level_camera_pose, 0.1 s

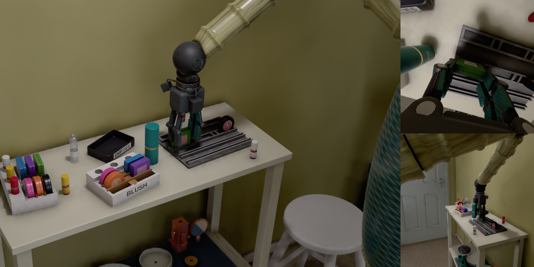R 13 894 1445, 0 100 0, 80 0 60, 53. Base. Camera 953, 3 52 85, 100 -6 0
R503723611500600500580500560053 B500500500

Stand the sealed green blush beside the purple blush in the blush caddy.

R503722611500600500580500560050
